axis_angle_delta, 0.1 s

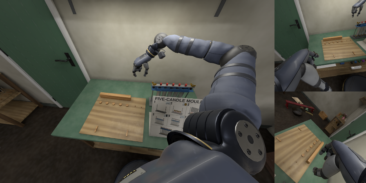R 501 -338 332, 0 0 -100, 50 87 0, 28, tips 15 17 124, 15 77 125, 6 43 74, -10 41 66, -21 40 59. L 401 341 332, -25 -43 -87, -87 50 0, 72, tips 15 12 123, 16 -105 124, 6 -43 74, -10 -40 66, -22 -39 60. Base. Head -35 47. Camera 115 -46 692, 56 -39 -73, -57 -82 0

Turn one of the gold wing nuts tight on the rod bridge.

done
